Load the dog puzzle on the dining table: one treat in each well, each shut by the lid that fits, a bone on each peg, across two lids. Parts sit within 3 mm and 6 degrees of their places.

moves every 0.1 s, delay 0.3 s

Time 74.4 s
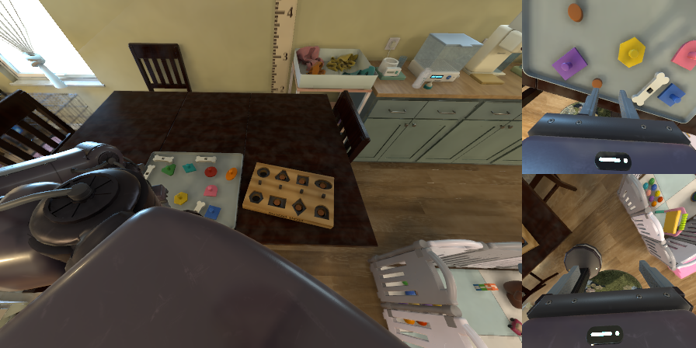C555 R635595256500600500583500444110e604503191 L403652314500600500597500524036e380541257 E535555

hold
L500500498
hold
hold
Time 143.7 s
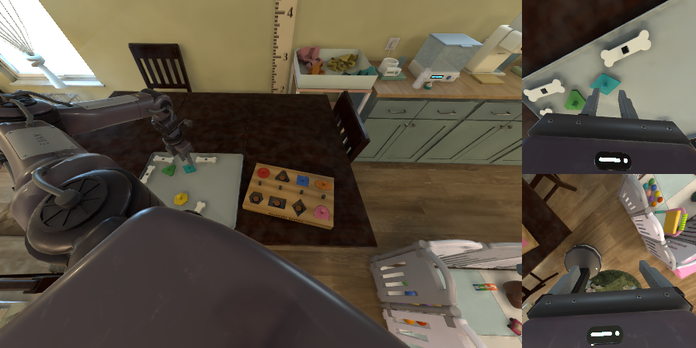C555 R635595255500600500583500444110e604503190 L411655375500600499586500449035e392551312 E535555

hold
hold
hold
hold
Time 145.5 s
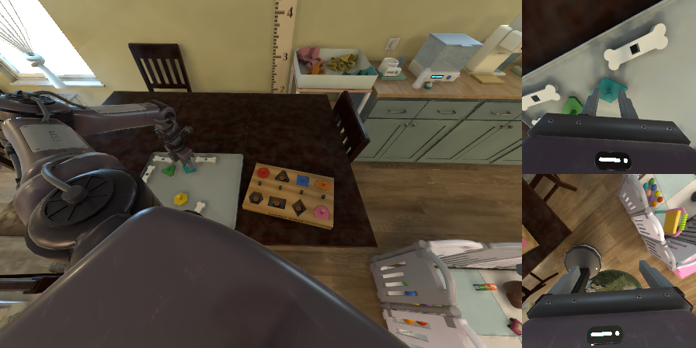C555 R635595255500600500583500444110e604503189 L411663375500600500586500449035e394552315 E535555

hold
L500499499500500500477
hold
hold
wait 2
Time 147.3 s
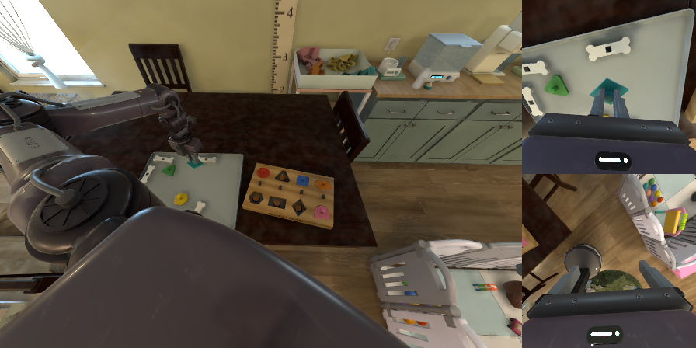C555 R635595255500600500583500444110e604503190 L430646367500600501597500477015e391551310 E535555

L547500478500481500500e516498520
Re501498503 L548500478500481499500e521495524
L548499479500481499500e524495526
L547498480500481500500e527496526
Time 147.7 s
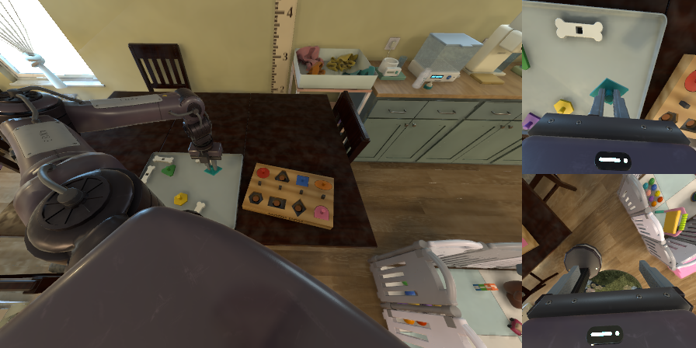C555 R635596255500600500583500444110e604503189 L454646357500600500600500508015e396551317 E535555

L547500478500481500500e533497526
L547500478500481500500e538496526
L547499478500481500500
L547499478500481499500
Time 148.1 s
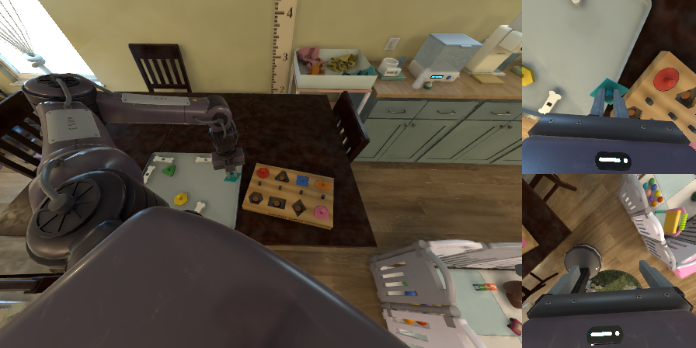C555 R635596255500600500583500444110e603503189 L475646348500600500593500536015e407549328 E535555

L547499478500481499500
L547499479500481500500
L547499479500481500500e552502516
L547499479500481499500e551502511
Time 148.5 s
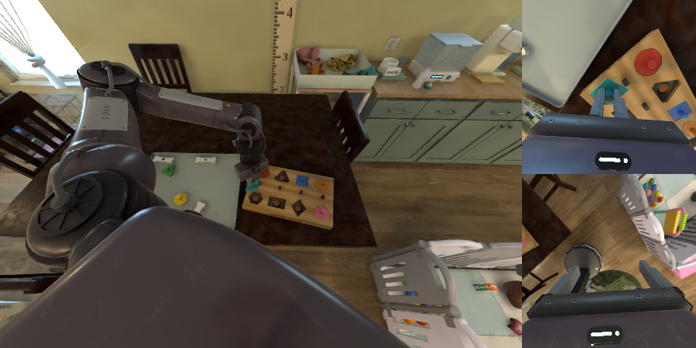C555 R635596255500600500583500444110e603503189 L493646340500600500582500558015e425549338 E535555

L547499479500481499500
L546500479500481499500e552501503
L544504480500484500500e554498499
L539509482500487500500e548503496
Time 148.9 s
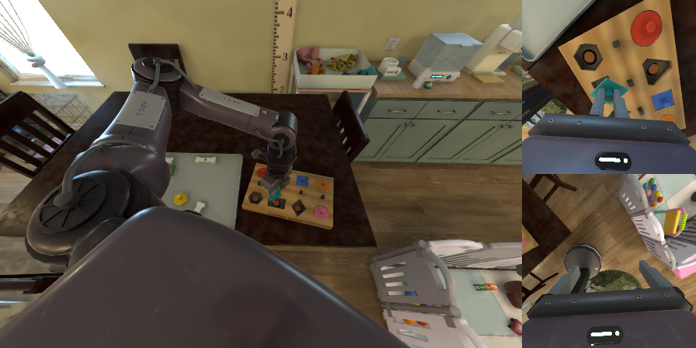C555 R635596255500600500583500444110e603503189 L514646332500600500562500579015e447550344 E535555

L528515487500493499500
L515518493500498499500
L505515497
L499510499
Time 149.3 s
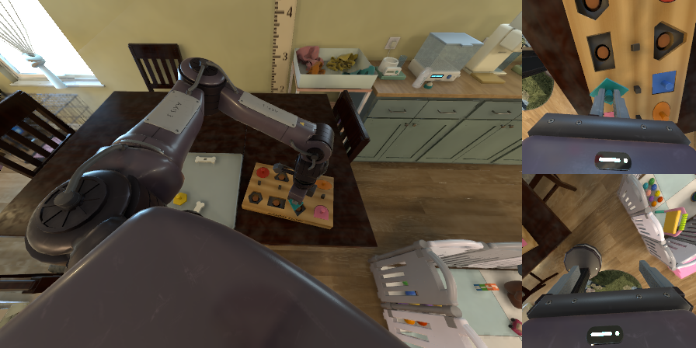C555 R635594255500600500583500444110e602502189 L532649324500600500546500589015e466550343 E535555

L498505500
hold
hold
hold
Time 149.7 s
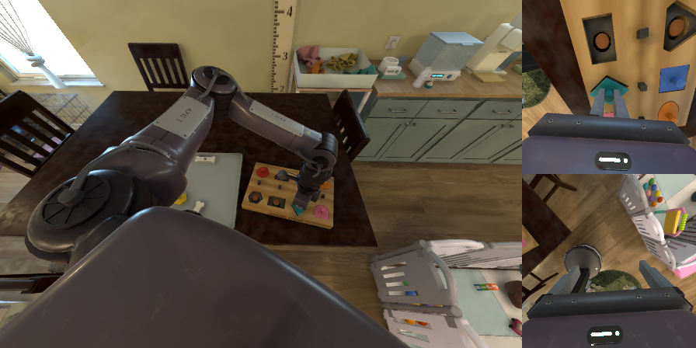C555 R635594255500600500583500444110e602502189 L533654324500600500546500589015e469554342 E535555

hold
hold
L497499500
L496499501
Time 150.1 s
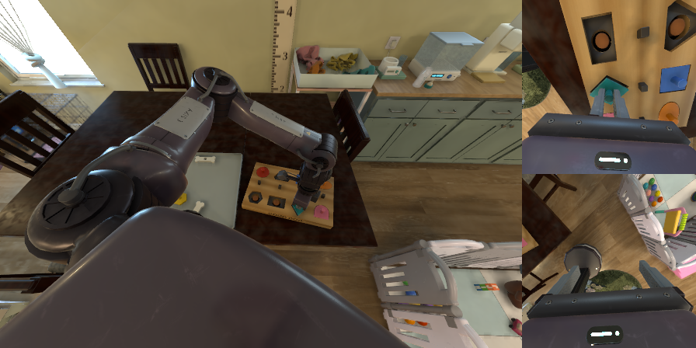C555 R635594255500600500583500444110e602502189 L533654324500600500546500589015e469554342 E535555

hold
hold
hold
hold
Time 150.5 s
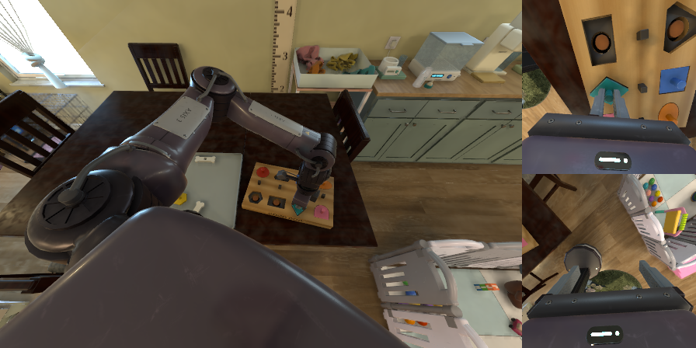C555 R635594255500600500583500444110e602502189 L533654324500600500546500589015e468553342 E535555

L498500499
L498502500
L498503500
L498503500
L499504499
L499504499
L498504500
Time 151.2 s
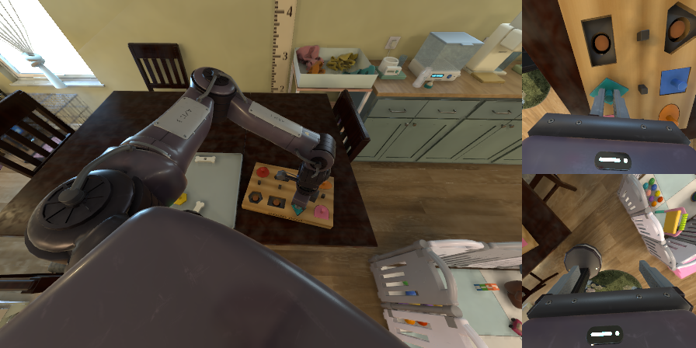C555 R635594255500600500583500444110e602502189 L533655324500600500546500589015e468554342 E535555

L498502500
hold
hold
L498500499500499500519
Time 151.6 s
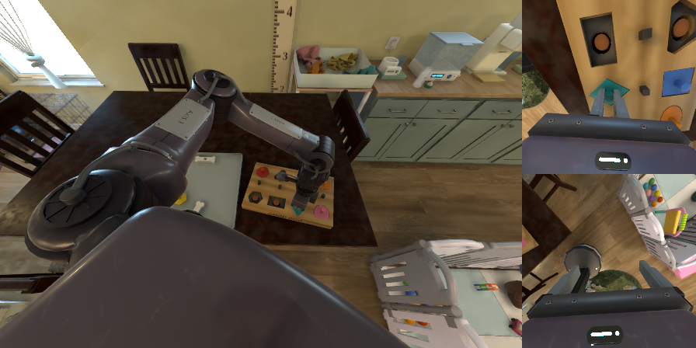C555 R635594255500600500583500444110e602502189 L533657324500600500546500589015e468555342 E535555

hold
hold
L498499500
hold
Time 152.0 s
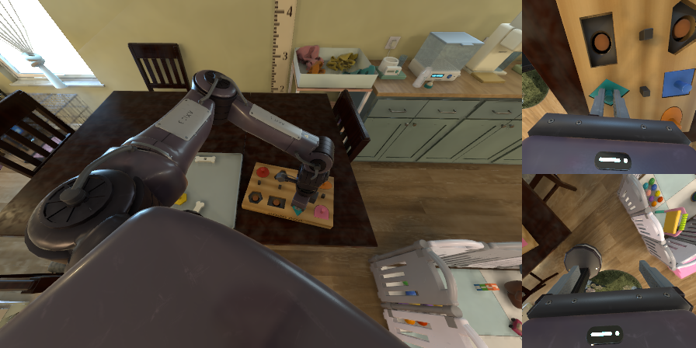C555 R635594255500600500583500444110e602502189 L533657324500600500545500589015e468555342 E535555

L499499500
L498496500
L496485500
L488477501500501500500
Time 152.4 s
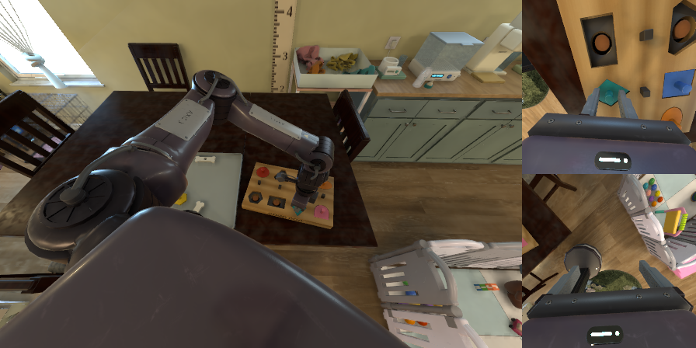C555 R635594255500600500583500444110e602502189 L533657324500600500545500589034e469555342 E535555

L471479502
L456486503500501500500
L447493505500502500500e452492503
L445498506e450494498
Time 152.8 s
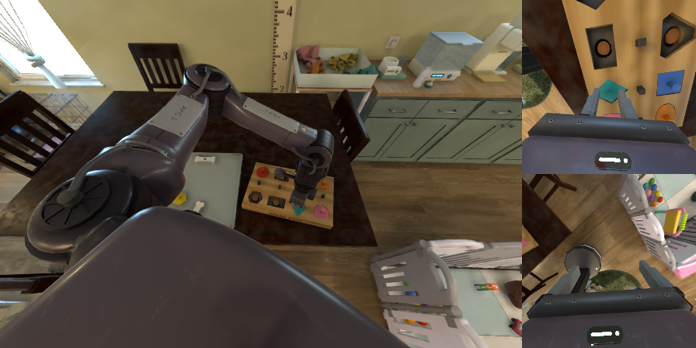C555 R635595255500600500583500444110e602502189 L526649325500600500546500589034e461551344 E535555

L446499505500502500500e448498495
L446500505e446497489
L446500505500502500500e444499484
L446500505e444501479
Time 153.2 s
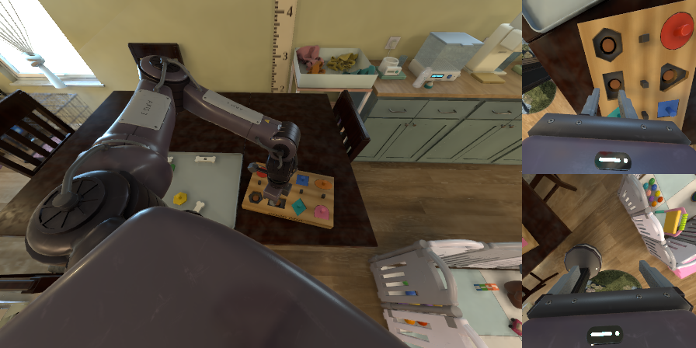C555 R635594255500600500583500444110e603502189 L504647327500600501548499588034e439549342 E535555

L445500504500501501500
L446499505500502501500
L446500505500502500500
L446500505500501500500
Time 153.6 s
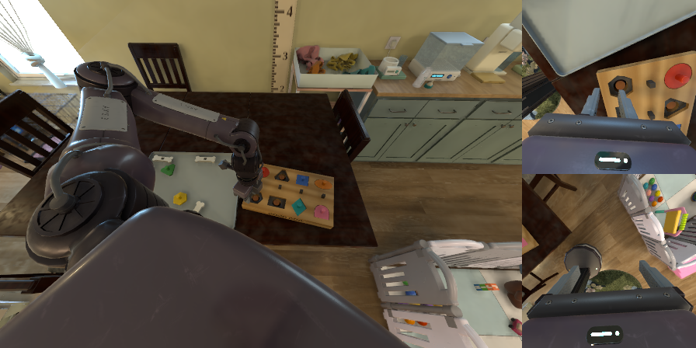C555 R635594255500600500583500444110e603502189 L481648329500600500550499586034e413549332 E535555

L446500504500501500500
L446500505500502500500
L446500505500502501500
L447500504500502501500
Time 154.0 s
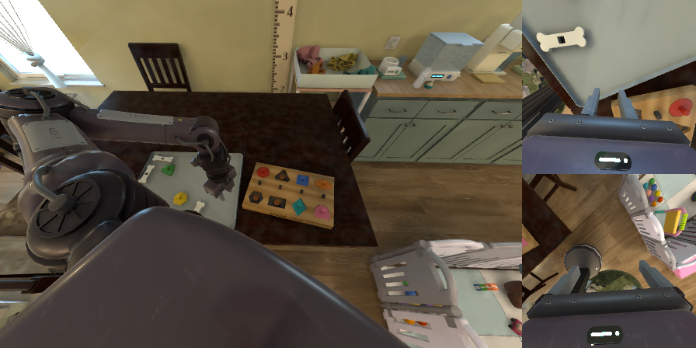C555 R635594255500600500583500444110e603502189 L457648331501600500552499585034e391552311 E535555

L447501505e484492460
L447502505500502500500
L449505505
L456508504500502500500
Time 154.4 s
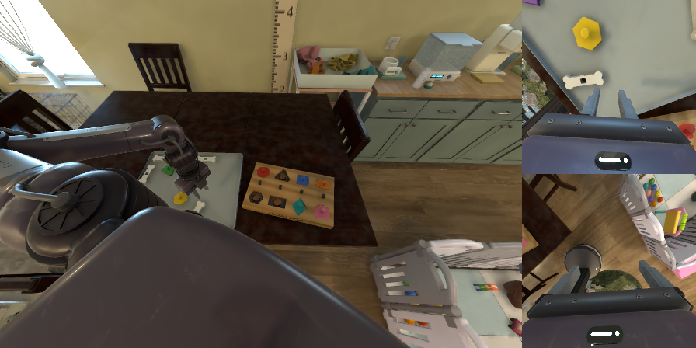C555 R635594255500600500583500444110e603502190 L434648333500600500555500584034e381552289 E535555

L466511502
L477512501501502501500
L488510501
L495507500500501500500
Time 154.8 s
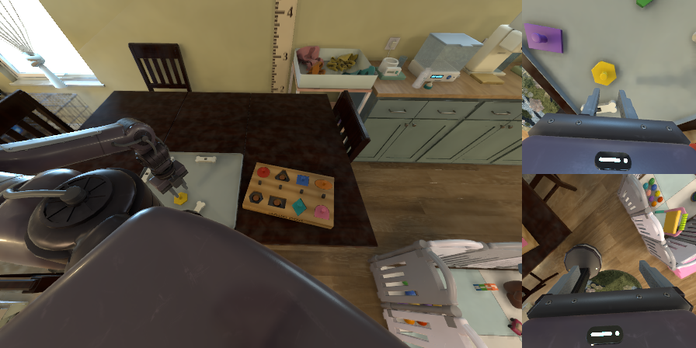C555 R635595255500600500583500444110e604502190 L415652335501600499557500582034e379549280 E535555

L499504498500501500500
hold
hold
hold
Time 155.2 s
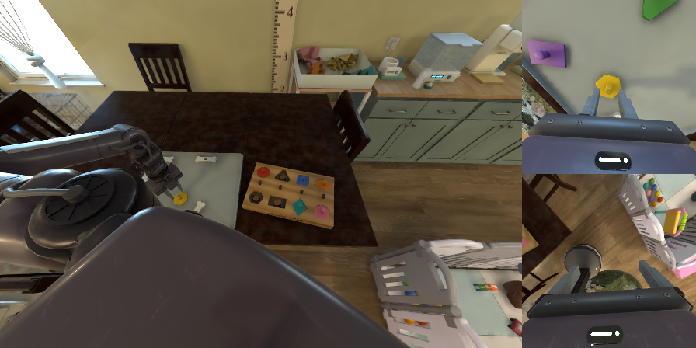C555 R635595255500600500583500444110e603502190 L411655335500600500559500581034e379548280 E535555

hold
L501499499
L502499499
hold
hold
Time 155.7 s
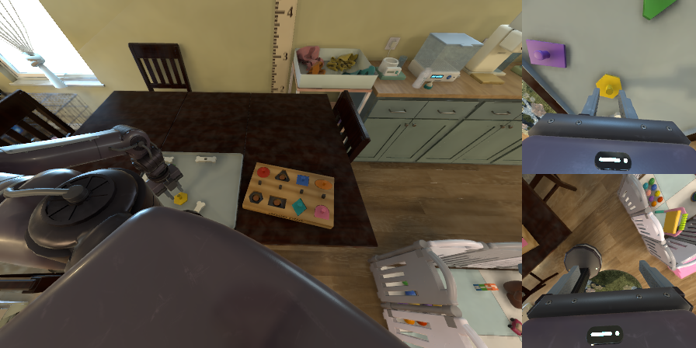C555 R635595255500600500583500444110e604502190 L411655335500600500559500581034e379548280 E535555

L500505499e500504503
L500511499e501504505
L500514499e501503508
L500513499e502502508
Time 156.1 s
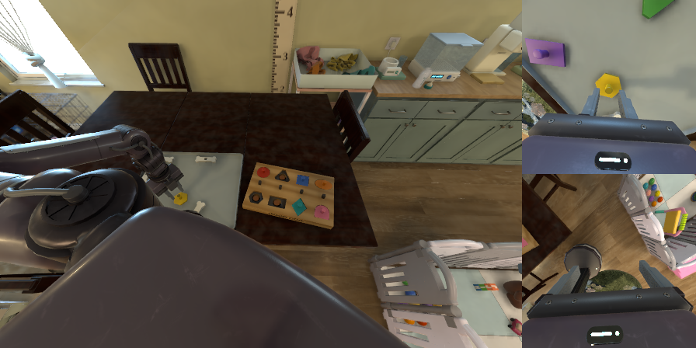C555 R635594255500600500583500444110e603502190 L412656335500600500559500581034e379549280 E535555

L500510498
L500506498
hold
L500500499
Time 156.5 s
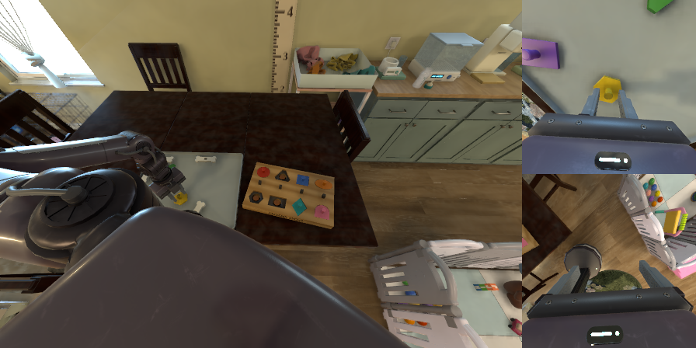C555 R635594255500600500583500444110e603502190 L412662335500600500559500581034e380550283 E535555

hold
hold
L500499499500500500478
hold
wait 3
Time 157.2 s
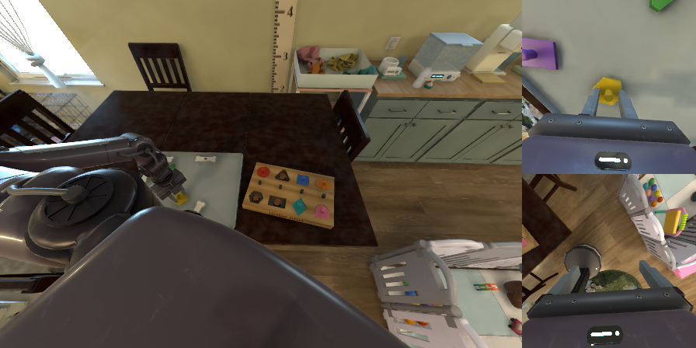C555 R635594255500600500583500444110e603502190 L412662335500600500559500581034e380550284 E535555

hold
L500497499
L500487499500500500496
L502474499
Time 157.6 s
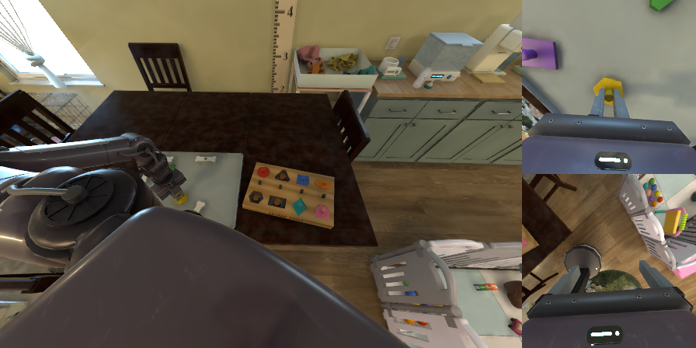C555 R635594255500600500583500444110e603502190 L412662335500600500559500581015e380550284 E535555

L511465498500499500500
L523463498e499503497
L537472498500499500500e502504513
L548483498e507498532
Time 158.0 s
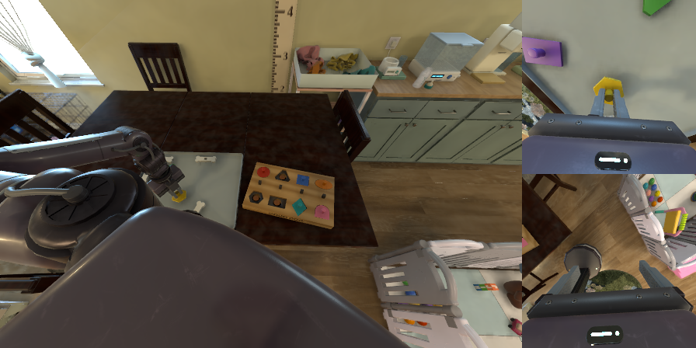C555 R635594255500600500583500444110e603502190 L414653335500600500558500581015e380548280 E535555

L554493498499499500500
L555499498
L555500497500499500500
L554499497
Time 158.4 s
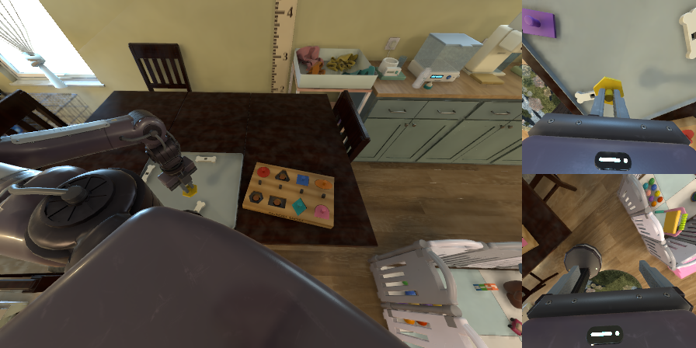C555 R635595256500600500583500444110e603502190 L434645335500600500557500582015e382549291 E535555

L555499497500498499500
L555499497500498499500
L555499497
L554500498500499500500e549502545
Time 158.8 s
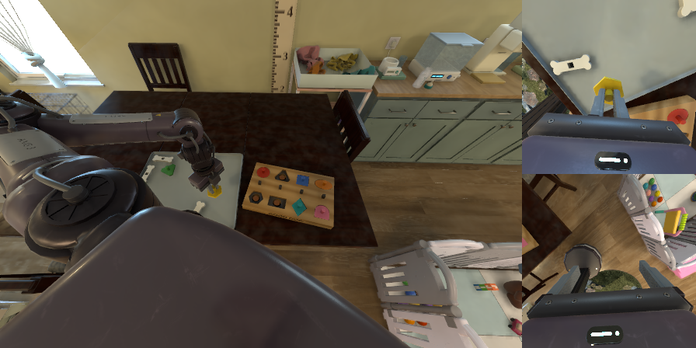C555 R635595255500600500583500444110e603502190 L458645334500600500555500583015e392551312 E535555

L551504498500498500500
L545508498
L531515497
L517518498
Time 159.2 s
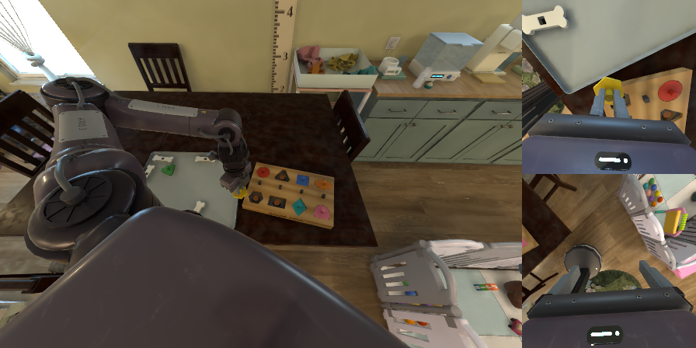C555 R635594255500600500583500444110e603502189 L481645334500600500554500584015e412552332 E535555

L506516499
L500510500
L499505500
hold
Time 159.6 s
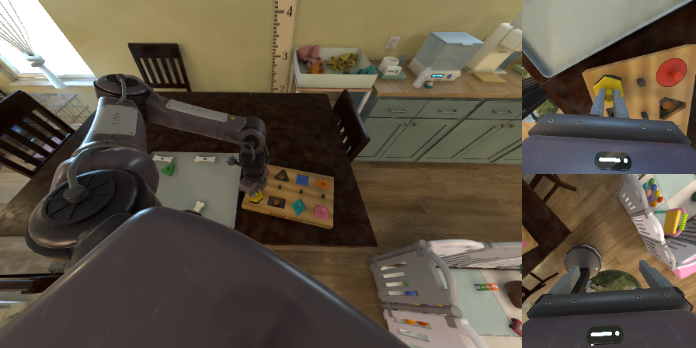C555 R635594255500600500583500444110e602502189 L491652334500600500553501585015e423555337 E535555

hold
hold
hold
L499500500501501500500
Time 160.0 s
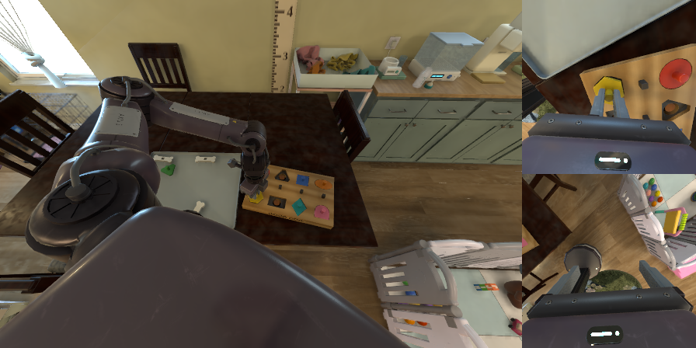C555 R635594255500600500583500444110e603502189 L491654334500600500553500585015e423556337 E535555

L499502500
L499503499
L499503499
L499504499
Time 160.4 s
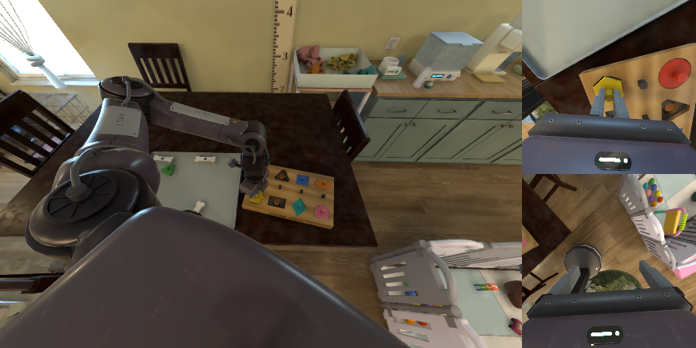C555 R635594255500600500583500444110e603502189 L491654334500600501554500584015e424556337 E535555

L499504499
L499503499
L499502500
L499501500
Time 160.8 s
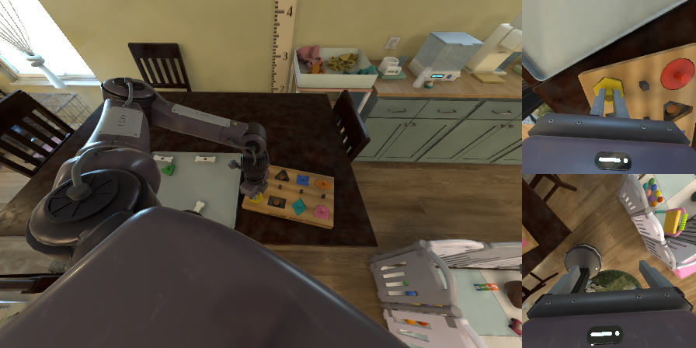C555 R635594255500600500583500444110e603502189 L491656334500600500554500584015e424557338 E535555

hold
L499500499
hold
hold
L499500499500500500520
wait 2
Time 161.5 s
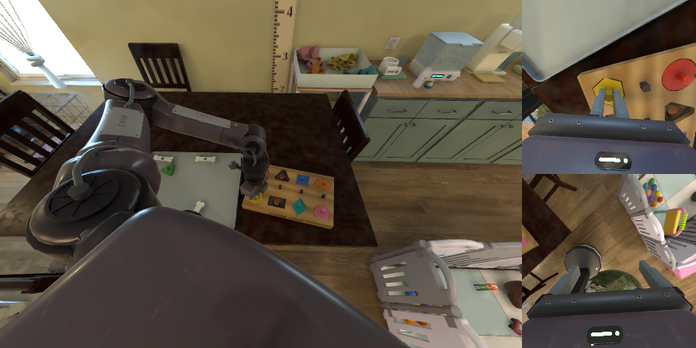C555 R635594255500600500583500444110e603502189 L491657334500600500554500584015e424557338 E535555

hold
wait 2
L499497500
L497487501
L492477502
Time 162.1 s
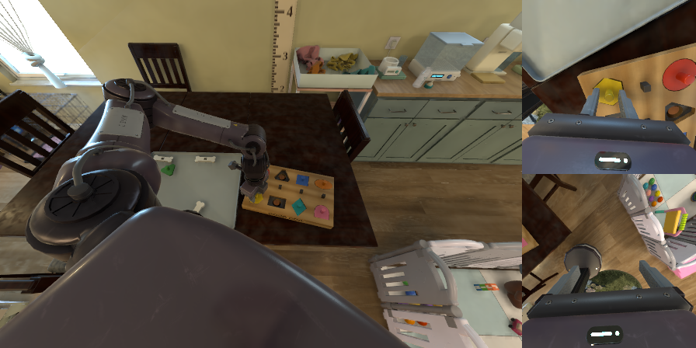C555 R635594255500600500583500444110e603502189 L491657334500600500554500584035e424557338 E535555

L477478507500503499500
L462484513500505500500
L452492517500506500500
L449497518500506500500
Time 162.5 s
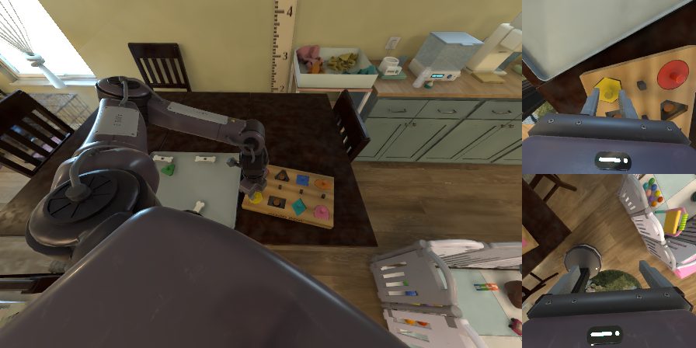C555 R635594255500600500583500444110e602502189 L488650335500600501555500584035e417554334 E535555

L449500519500505500500
L450500519500506500500
L450500518500506500500
L450499518500506500500
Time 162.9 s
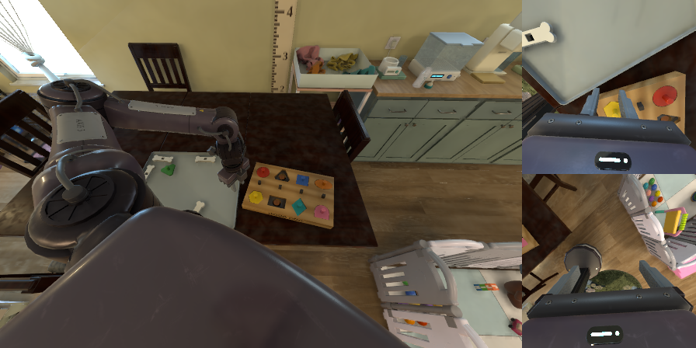C555 R635594255500600500583500444110e603502189 L468647342500600500562499579035e400552322 E535555

L450499518500506500500
L450500518500506501500e488499479
L450500518500506501500e491501483
Re501501502 L450499519500506500500e492501485
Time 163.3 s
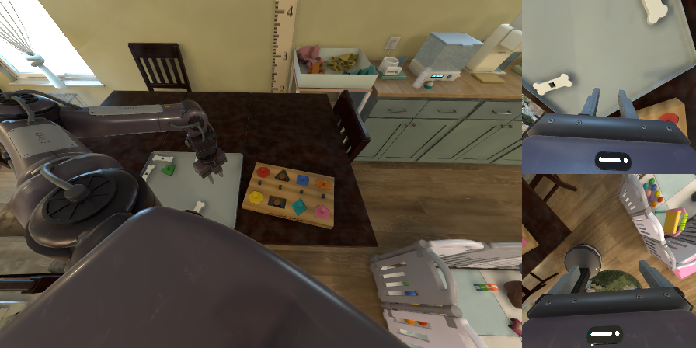C555 R635594255500600500583500444110e603502190 L443647352501600500569500572035e390550309 E535555

L450499519501506500500e495500490
L450500518501506500500e496498493
L450501517500506500500e499499498
L451502517500506501500e501499504
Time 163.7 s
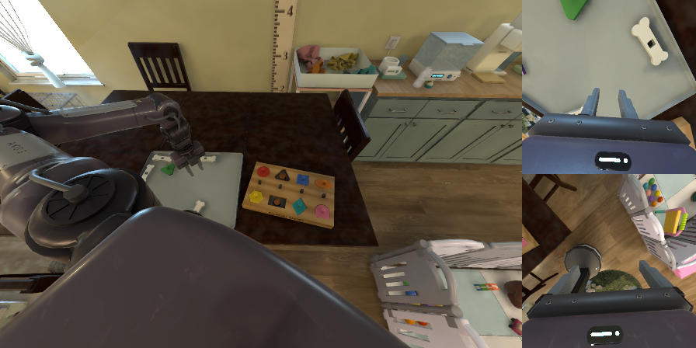C555 R635594255500600500583500444110e603502189 L424647359501600500575500566035e386550301 E535555

L454503518501506501500e503501507
L457506516501506500500
L466510512500505500500
L476512508500505501500
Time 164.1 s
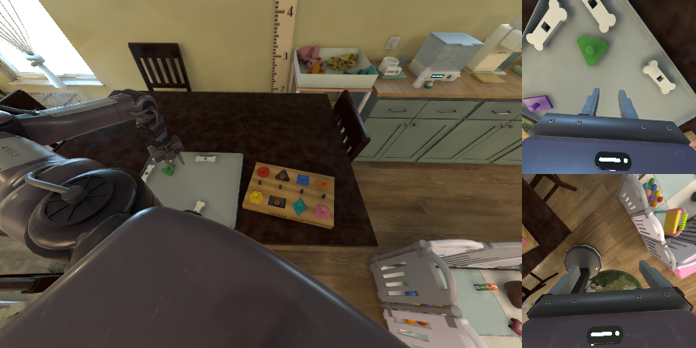C555 R635594255500600500583500444110e604503190 L402648367500600500580500559035e386550302 E535555

L487510504501506501500
L495508500501506500500
hold
hold
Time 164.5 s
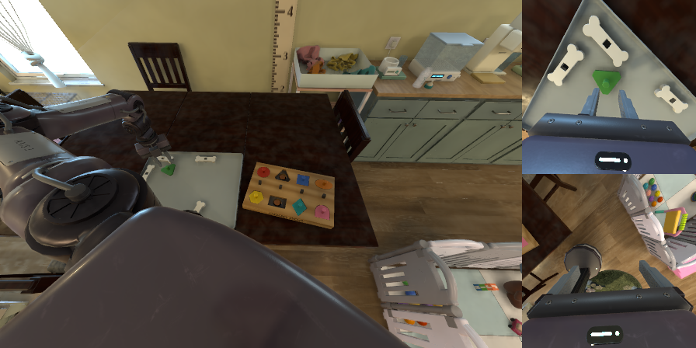C555 R635594255500600500583500444110e604503189 L388653372500600500585500552035e389550306 E535555

hold
hold
L501505499
L501511499
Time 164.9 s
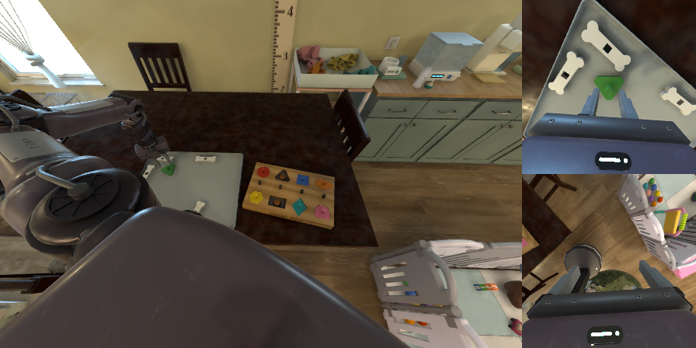C555 R635594255500600500583500444110e603503189 L388655372500600500587500549035e389550306 E535555

L500513498
L500512498
L501510498
L501506499
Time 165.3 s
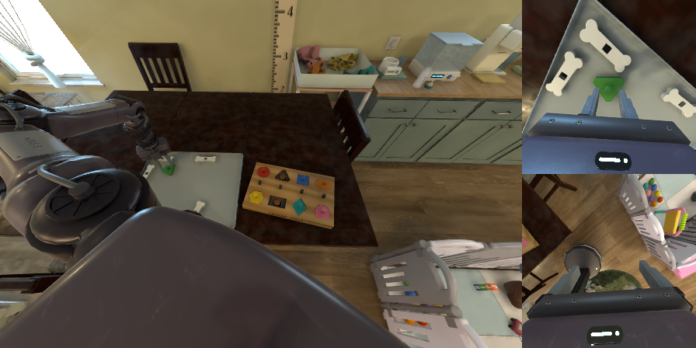C555 R635594255500600500583500444110e603503189 L388658372500600500587500549035e390551308 E535555

hold
hold
L500499498
hold
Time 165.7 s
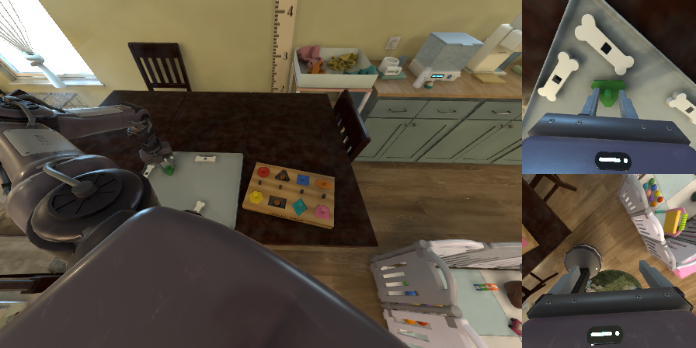C555 R635594255500600500583500444110e603503189 L388662372500600500587500549035e391551310 E535555

hold
hold
L500499499500500500477
hold
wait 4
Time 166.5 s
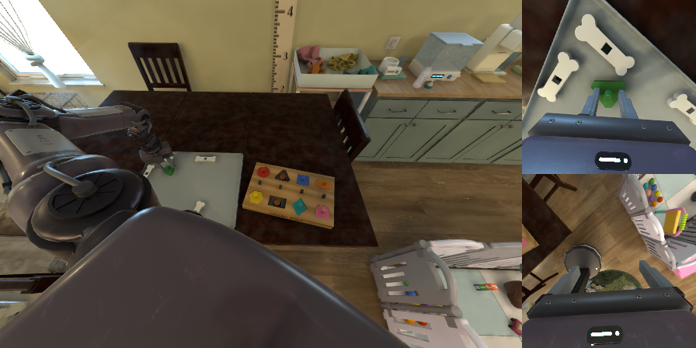C555 R635594255500600500583500444110e603503189 L388662372500600500587500549020e391551310 E535555

L501492498500500500496
L501479498
L506468498
L517462497500499500500
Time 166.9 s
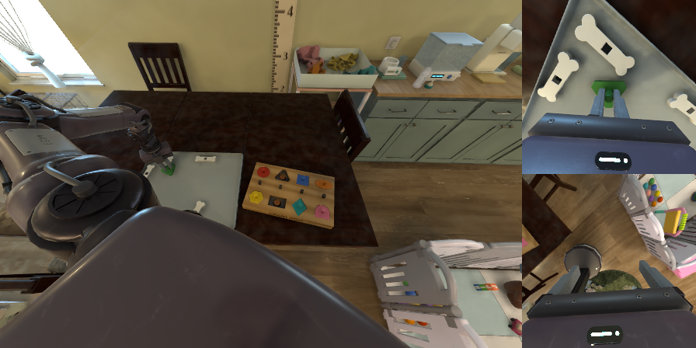C555 R635594255500600500583500444110e603502189 L388661372500600500587500549015e390551309 E535555

L530466495500497500500
L542477494500497500500
L549489494500498500500
L552496494500498500500
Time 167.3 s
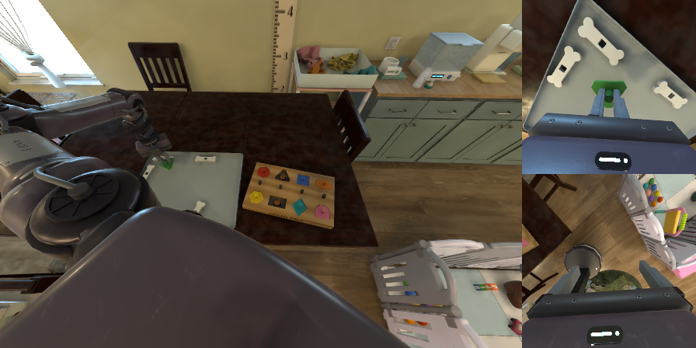C555 R635594255500600500583500444110e604503189 L395647372500600501586499551015e387549303 E535555

L552499494500497500500
L552499493499497500500
L551499493499498500500
L551499493500498500500
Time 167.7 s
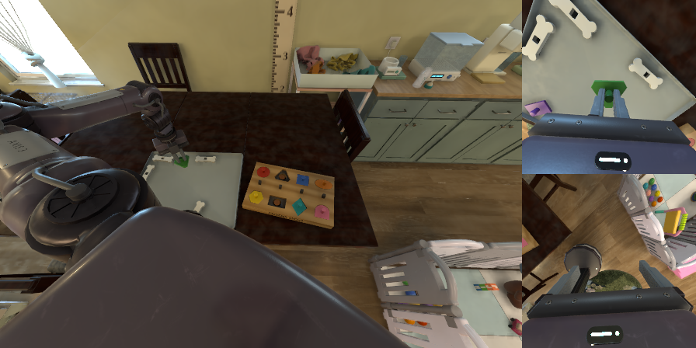C555 R635594255500600500583500444110e603502189 L417644370500600501584500554015e388549306 E535555

L551499493500497499500
L551499493
L551499493500498500500e523501527
L551499494500497500500e527499528
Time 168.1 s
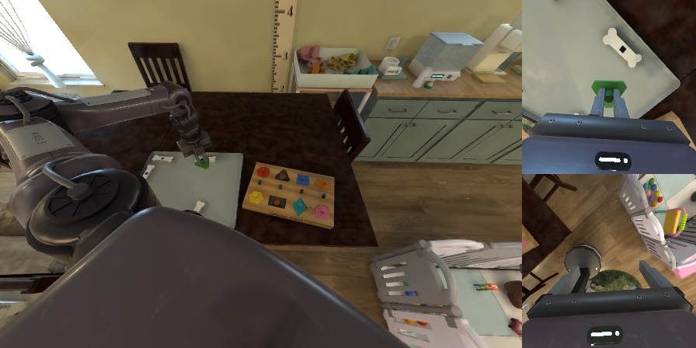C555 R635594255500600500583500444110e603503189 L442644367500600500582500558015e394551315 E535555

L551499494e529500527
L551500493500498500500e532501526
L551499493501497500500
L551498494501497500500
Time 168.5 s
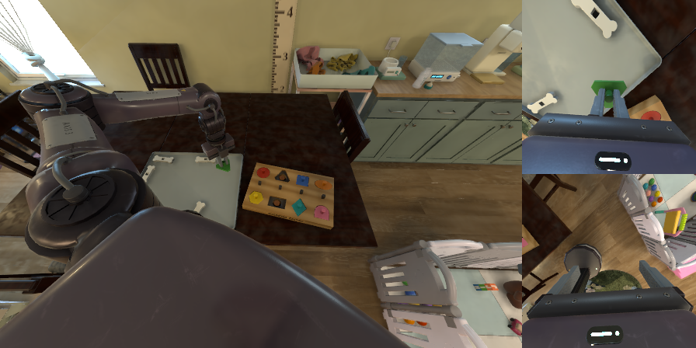C555 R635595255500600500583500444110e603503189 L462645365500600500580500560015e405552326 E535555

L551499494500498499500
L551499494500498499500
L550500493500497500500e545500517
L550499493500497500500e549495515
